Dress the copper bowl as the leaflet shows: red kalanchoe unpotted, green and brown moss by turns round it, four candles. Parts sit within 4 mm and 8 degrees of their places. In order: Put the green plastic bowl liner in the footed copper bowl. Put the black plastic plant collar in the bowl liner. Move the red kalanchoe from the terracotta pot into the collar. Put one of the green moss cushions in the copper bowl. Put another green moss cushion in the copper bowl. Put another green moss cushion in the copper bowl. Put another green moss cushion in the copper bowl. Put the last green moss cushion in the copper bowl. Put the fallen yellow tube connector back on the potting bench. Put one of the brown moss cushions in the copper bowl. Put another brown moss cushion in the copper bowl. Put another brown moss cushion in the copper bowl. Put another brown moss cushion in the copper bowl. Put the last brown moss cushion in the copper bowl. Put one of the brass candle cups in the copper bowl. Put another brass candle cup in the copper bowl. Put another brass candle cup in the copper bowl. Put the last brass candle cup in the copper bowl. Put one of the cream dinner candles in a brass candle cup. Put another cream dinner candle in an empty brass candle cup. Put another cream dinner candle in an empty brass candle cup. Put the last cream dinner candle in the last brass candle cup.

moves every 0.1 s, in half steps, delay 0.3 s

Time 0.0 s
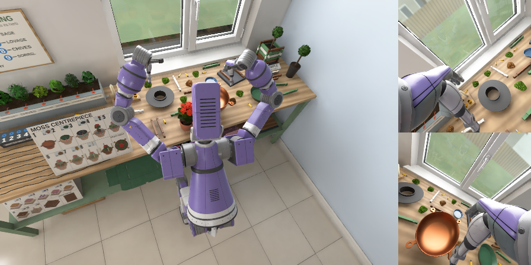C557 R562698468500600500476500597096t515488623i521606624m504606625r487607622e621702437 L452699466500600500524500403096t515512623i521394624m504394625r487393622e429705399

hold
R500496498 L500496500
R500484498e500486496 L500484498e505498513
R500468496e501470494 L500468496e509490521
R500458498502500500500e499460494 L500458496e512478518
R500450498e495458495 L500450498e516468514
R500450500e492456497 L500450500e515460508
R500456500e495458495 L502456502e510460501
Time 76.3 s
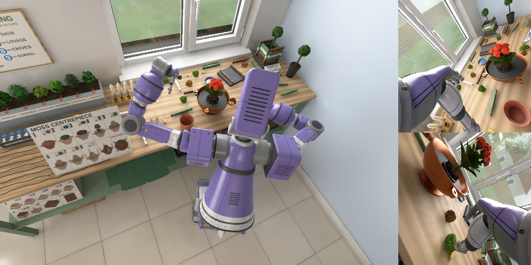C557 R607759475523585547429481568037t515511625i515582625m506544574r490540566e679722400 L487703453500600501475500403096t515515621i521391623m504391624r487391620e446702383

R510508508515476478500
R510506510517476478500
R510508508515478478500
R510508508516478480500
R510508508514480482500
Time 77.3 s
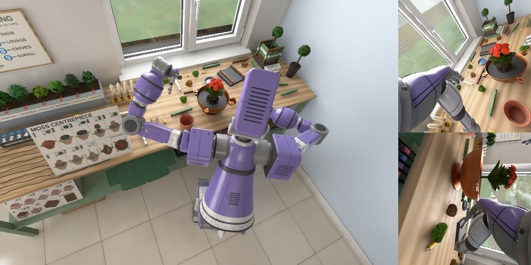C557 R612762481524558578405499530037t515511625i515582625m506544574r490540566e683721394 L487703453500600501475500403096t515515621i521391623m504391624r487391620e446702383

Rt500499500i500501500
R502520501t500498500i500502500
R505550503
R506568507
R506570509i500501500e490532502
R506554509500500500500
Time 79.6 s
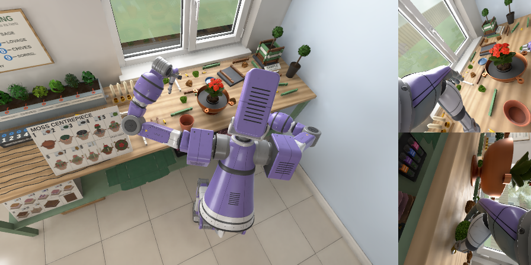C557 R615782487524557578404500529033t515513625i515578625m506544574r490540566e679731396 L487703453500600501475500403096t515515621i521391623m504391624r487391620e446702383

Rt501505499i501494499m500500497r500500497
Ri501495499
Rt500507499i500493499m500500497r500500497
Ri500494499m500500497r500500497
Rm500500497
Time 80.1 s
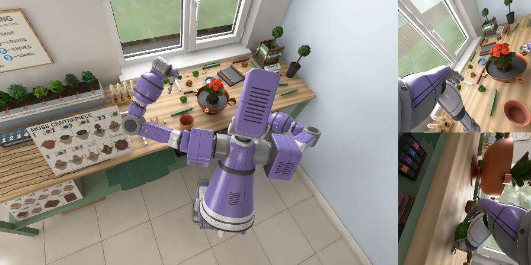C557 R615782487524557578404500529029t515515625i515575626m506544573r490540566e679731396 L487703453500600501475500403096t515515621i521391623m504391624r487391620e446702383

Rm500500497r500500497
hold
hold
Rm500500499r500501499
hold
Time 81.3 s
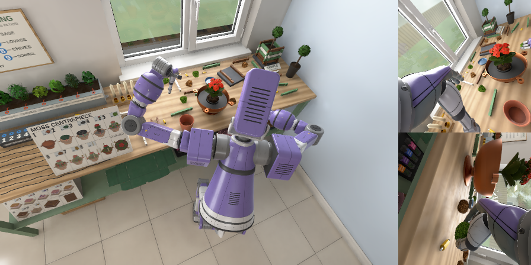C557 R615772487524557579404500529026t515517624i515573625m507544567r490541559e681726396 L487703453500600501475500403096t515515621i521391623m504391624r487391620e446702383

hold
hold
R500500500494504508500
R500498500485508516500
R498494500480510521500
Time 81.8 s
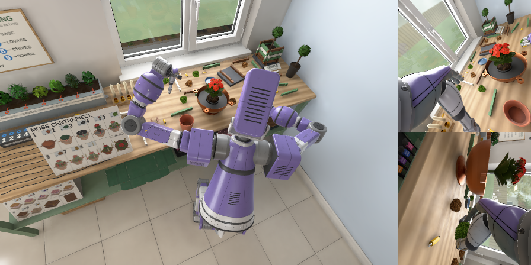C557 R615766487524558578404500529026t515517624i515572625m507544567r490541559e682721396 L487703453500600501475500403096t515515621i521391623m504391624r487391620e446702383

R498496500477512524500
R500496500477512526500
R500496498477512526500
R500496500477512526500
R500496500477512526500e497480507
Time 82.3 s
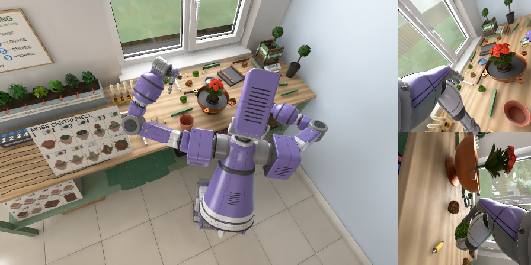C557 R614766487519573566408490538025t515517624i515572625m507544567r490541559e681719397 L487703453500600501475500403096t515515621i521391623m504391624r487391620e446702383

R502496500475512526500
R500498500477512524500
R500498500477512524500
R502496501477512526500
R502498500477512526500
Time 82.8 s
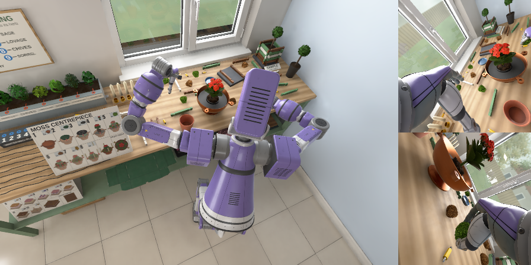C557 R614766486506588546417478552025t515518624i515572625m507544567r490541559e681715398 L487703453500600501475500403096t515515621i521391623m504391624r487391620e446702383

R502500500477512526500
R502500500477512524500
R502500500477512524500
R502498500477512526500
R502500500477512526500
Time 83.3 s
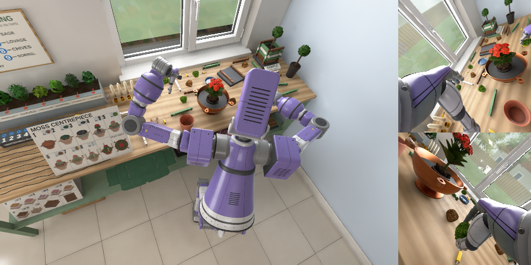C557 R614766485488596526430473566025t515518624i515572625m507544567r490541559e681714399 L487703453500600501475500403096t515515621i521391623m504391624r487391620e446702383

R502500500477512526500t501505500i501495500
R502500500477512526500
R502500500477512526500
R502502500477512526500t500506499i500494499
R502502500479512523500e498510500
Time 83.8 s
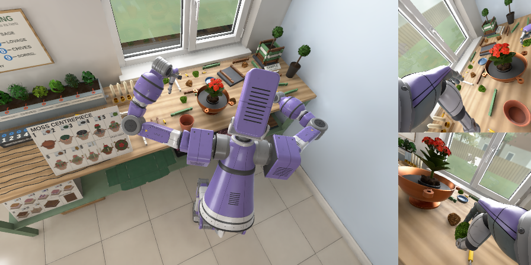C557 R613765484467594508445474579025t515518624i515572625m507544567r490541559e681717399 L487703453500600501475500403096t515515621i521391623m504391624r487391620e446702383

R502502500479512523500
R502502500477512526500
R501502498477512526500
R500502498477512524500
R502504500477510524500
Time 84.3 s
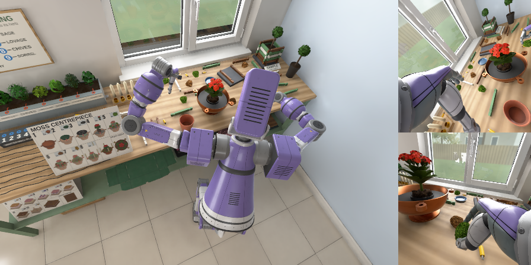C557 R613765484446584493460481590024t515518624i515571625m507544567r490541559e680721399 L487703453500600501475500403096t515515621i521391623m504391624r487391620e446702383

R502504500477512526500
R501502498479512523500
R501502498482510521500e500506498
R500502498487506515500
R500502500492504508500
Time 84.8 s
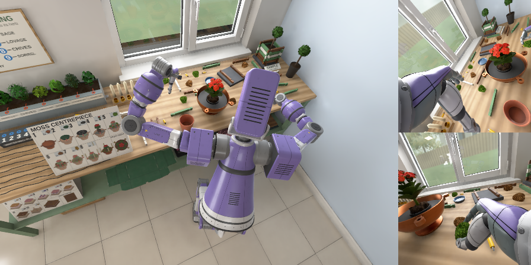C557 R613765483427566484473494596024t515519624i515571625m507544567r490541559e679725399 L487703453500600501475500403096t515515621i521391623m504391624r487391620e446702383

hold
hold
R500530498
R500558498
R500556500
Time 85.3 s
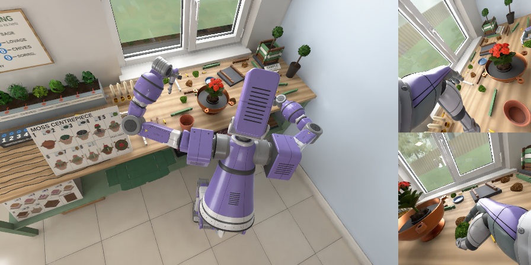C557 R612765483420557482478500598024t515519624i515571625m507544567r490541559e679727398 L487703453500600501475500403096t515515621i521391623m504391624r487391620e446702383

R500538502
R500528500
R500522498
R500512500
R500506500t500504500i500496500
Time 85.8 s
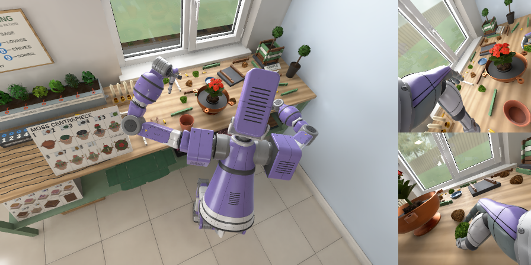C557 R612777482420557481478500597024t515519624i515571625m507544567r490541559e677733399 L487703453500600501475500403096t515515621i521391623m504391624r487391620e446702383

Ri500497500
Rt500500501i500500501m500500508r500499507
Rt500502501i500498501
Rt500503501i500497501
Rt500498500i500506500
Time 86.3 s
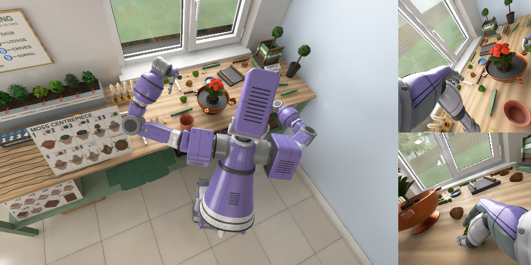C557 R612779482420557482478500597014t515525624i515564625m507544567r490541559e676734399 L487703453500600501475500403096t515515621i521391623m504391624r487391620e446702383

Rt500491500i500515499
Rt500484499i500523498m499500501
Rt500484500i500518500m499500501
Ri500509500
hold
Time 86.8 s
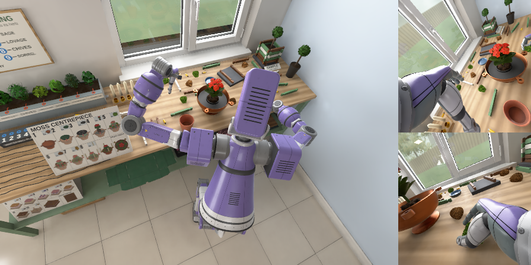C557 R612779482420558482478500597023t515521625i515574625m507543574r490540566e676734399 L487703453500600501475500403096t515515621i521391623m504391624r487391620e446702383

Ri500499500
hold
hold
hold
Rm501500500
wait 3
R502492501
R517466504
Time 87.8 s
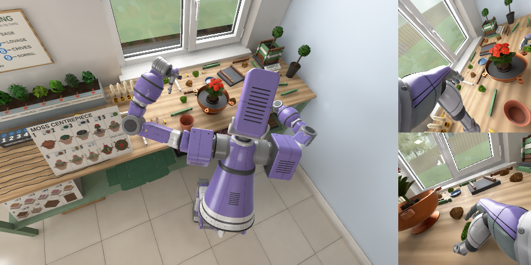C557 R612779482420557482478500597043t515507625i515586625m507543575r490540566e676734399 L487703453500600501475500403096t515515621i521391623m504391624r487391620e446702383

R530438507
R537416508
R537410508
R528422506e514458497
R519442504
R509468502
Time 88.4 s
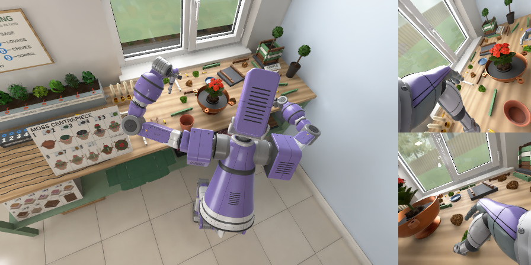C557 R618767484420557482478500598043t515507625i515586625m507543575r490540566e679729398 L487703453500600501475500403096t515515621i521391623m504391624r487391620e446702383

R504492501
hold
hold
hold
Li499500500m500509500r500502500
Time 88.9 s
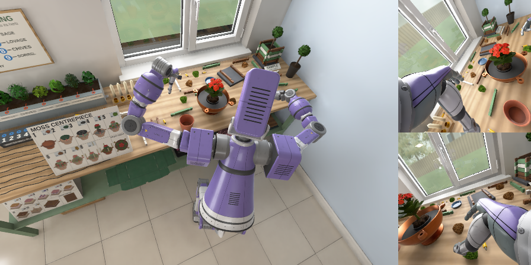C557 R622754485420558482478500597043t515507625i515586625m507543575r490540566e681722397 L487703453500600501475500403096t515515621i521391623m504391624r487391620e446702383

Lt500499501i497501501m500536495r500521501
Lt500498502i495502501m501557474r501557485
Lt500497502i495503501m502551457r502564459
Lm504529458r503542450
Lr502515465
Lm500503492
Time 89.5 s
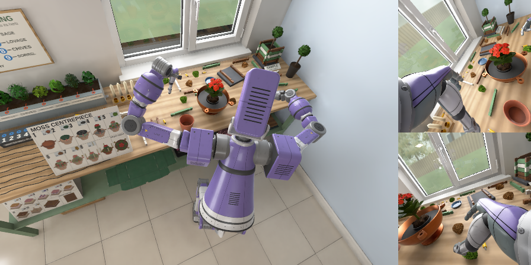C557 R622754485420557482478500597043t515507625i515586625m507543575r490540566e681722397 L487703453500600501475500403090t515515622i518392623m502427617r487417620e446702383

Lm500501497r500501494
R503494495500500498500 Lr500500495
R519476477501502487500
R538456458503504477500
R550440443505506470500
